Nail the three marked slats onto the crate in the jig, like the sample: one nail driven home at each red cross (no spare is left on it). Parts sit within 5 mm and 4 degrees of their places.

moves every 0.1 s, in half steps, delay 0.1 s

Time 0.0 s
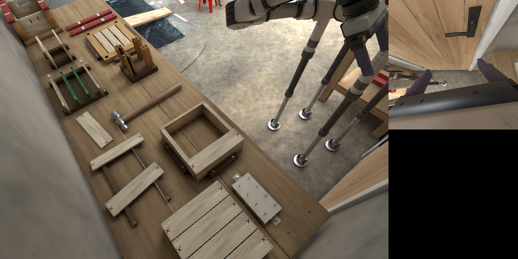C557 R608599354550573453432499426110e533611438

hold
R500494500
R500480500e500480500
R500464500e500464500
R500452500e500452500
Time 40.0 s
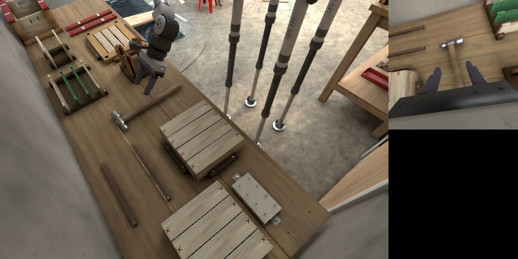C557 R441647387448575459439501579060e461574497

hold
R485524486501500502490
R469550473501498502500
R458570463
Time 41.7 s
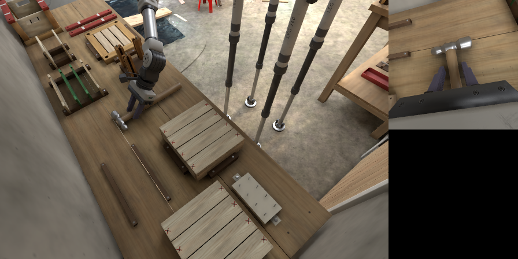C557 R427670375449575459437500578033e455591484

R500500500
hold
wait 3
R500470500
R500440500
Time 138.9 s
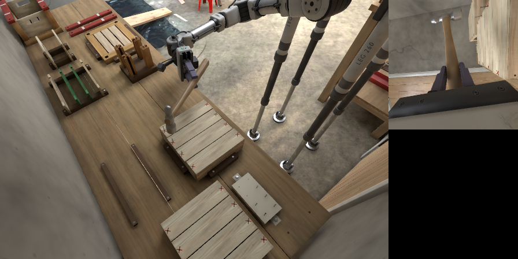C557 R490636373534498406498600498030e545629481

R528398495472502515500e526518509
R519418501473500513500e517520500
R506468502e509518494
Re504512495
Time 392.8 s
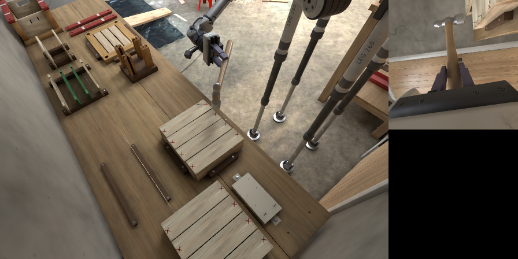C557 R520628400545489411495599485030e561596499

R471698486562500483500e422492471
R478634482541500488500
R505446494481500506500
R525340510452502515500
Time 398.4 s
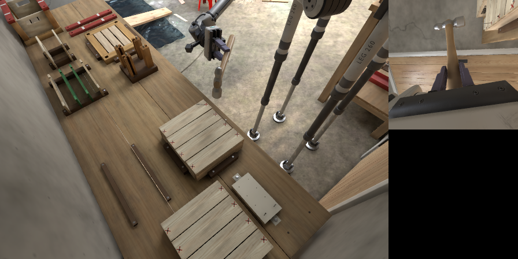C557 R520622400542482411492597477029e565597500

R481636479541500488500
R505446494484500506500
R521336512452502515500e560496523
R524346525448500514500e555500520
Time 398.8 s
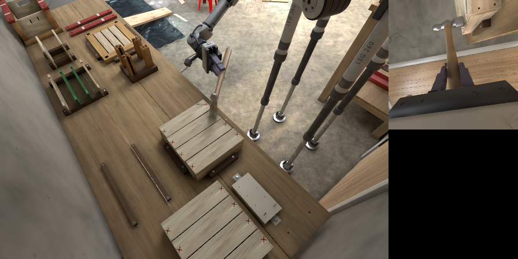C557 R517639397541495409498600494029e559599498

R496534505504500498500e492504497
R473702483560500482500
R480636480541500488500
R505446494484500506500
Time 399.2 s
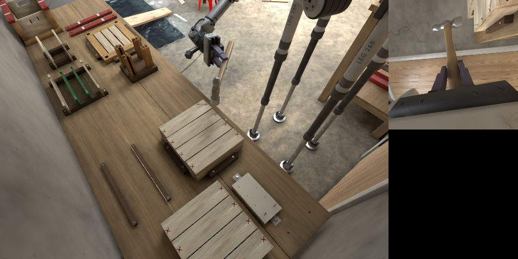C557 R517641398541496409498600495029e558598498

R521336512452502515500e558490525
R524346525451500514500e555500520
R496534505504500498500
R473700483559500483500
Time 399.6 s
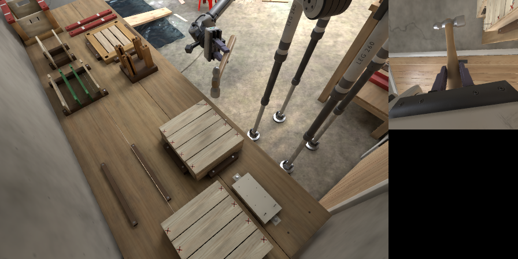C557 R520623400542482411492597477029e564598500

R480636480541500488500e445494480
R503454492486500505500e506488505
R514388501470502511500e536488516
R512416504473500507500e531504512
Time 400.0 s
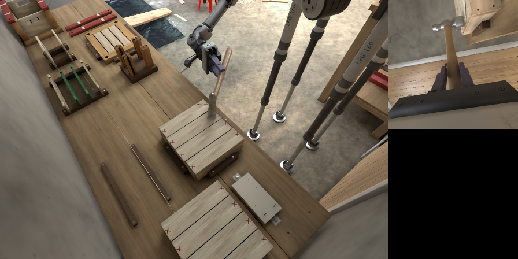C557 R517640397541496409498600494029e557598498

R502464504e516514504
Re504508501
Re504508501
hold
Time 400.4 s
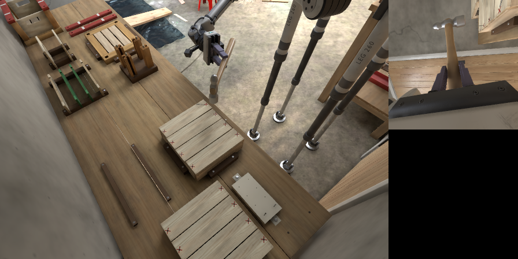C557 R518629398541488410495599484029e561598499

hold
R511440508477494508500
R518418513467490511500
R495558496511492498500e469508488
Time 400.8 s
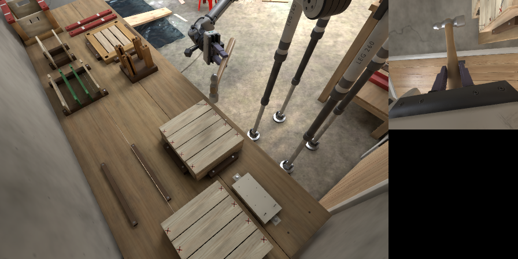C557 R519626398542485411494598480029e562598499

R469714478563496484500e414500465
R478640479543500489500
R505446494484500506500
R526332511452502515500e563492528
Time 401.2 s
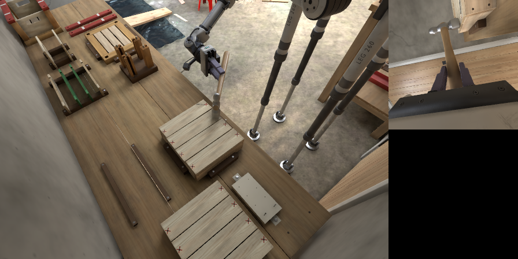C557 R516645396547497412499600496029e553601495

R527342524448500514500e557496524
R495534506502500497500e492504497
R468704482559500483500e426502469
R478638479541500488500e451504479
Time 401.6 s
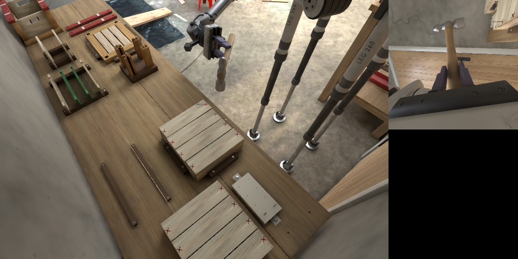C557 R520626398546484413492597478029e560599498

R503454492486500505500e513498507
R516386502470502511500e540492519
R514412505473500507500e532504513
R504464501e516516504
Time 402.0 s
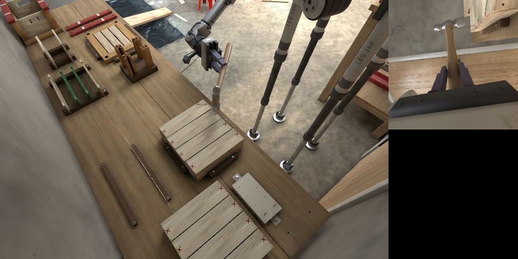C557 R518633396546491411494599487029e557598497

R500488500493498500500e506510502
Re500504500
hold
hold
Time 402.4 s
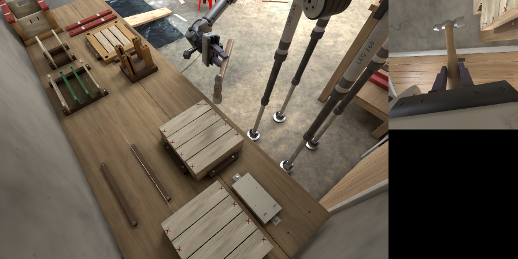C557 R519629396546487412494598482028e558599498

hold
R504494495
R506490492
R512486487
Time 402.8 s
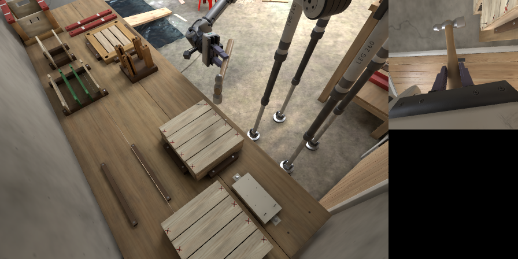C557 R519628395546487412494598482028e558599498

R517482483497502500500
R521478478
R522476476
R521478478
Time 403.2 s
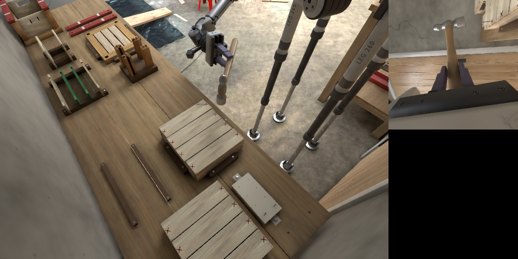C557 R522625392545487412494598483028e559598498

R518480481496502499500
R513484485
R510488490
R506494495
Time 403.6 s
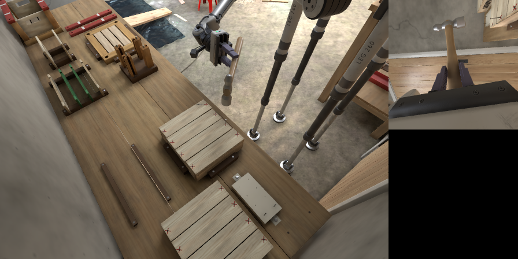C557 R526622388545487411494598483028e561597499

hold
R500498500
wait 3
R500478500489498502500
R498478496
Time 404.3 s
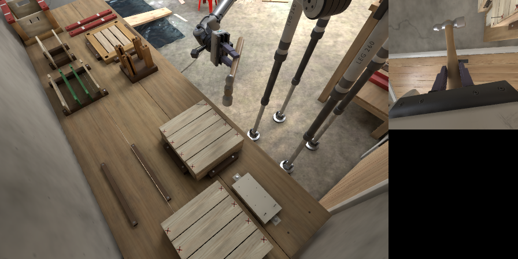C557 R526622387545487412495598483028e561597499

R493566485516500494500
R492654477544500487500e444486479
R496594485525500493500e463490486
R501464498486498505500e506500505
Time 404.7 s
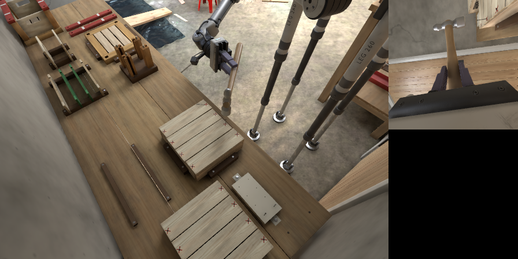C557 R525634385545496411499600495028e555596497

R503404510474500509500e534508515
R505412514473500507500
R501448508480500503500
hold
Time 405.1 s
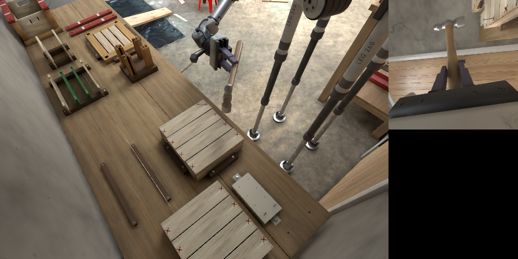C557 R525624386545489412495599485029e558597498

hold
hold
R502498501494500501500
hold
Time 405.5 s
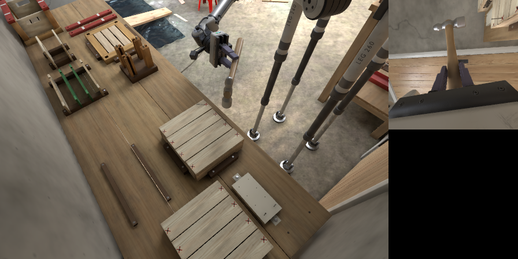C557 R525622386546487412495598483028e559597498

hold
hold
R504468505488500503500
R504462508485500504500
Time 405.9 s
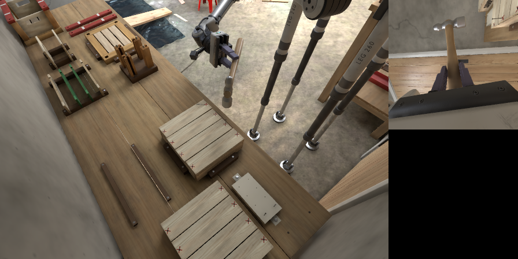C557 R526622386546486412495598482028e559598498

R499566494515500496500e480496493
R492674480548500488500e440486477
R494608484530500492500e462492485
R501456498485500504500e514508505
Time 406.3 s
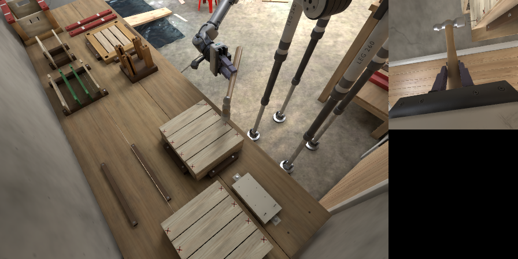C557 R525639384546499411499600499029e555596497

R507368515462500512500e546506521
R509378521460500511500e544514517
R498526503502500497500e498510499
R491656481544500487500
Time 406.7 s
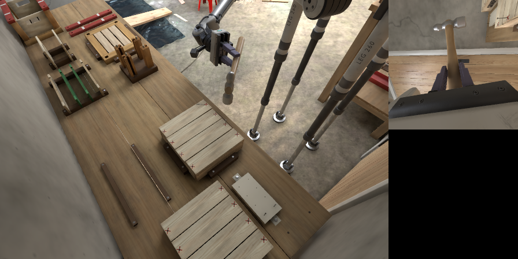C557 R526619387546484412493597478028e560597499

R494606484530500492500
R501462498486500505500
R504398508471502509500
R507414510471500506500
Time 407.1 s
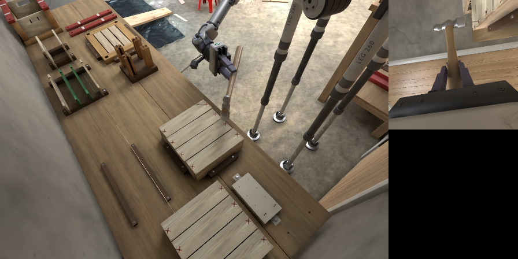C557 R525630385545494411496600491029e556597497

R503456507482500502500
hold
R500494500
hold
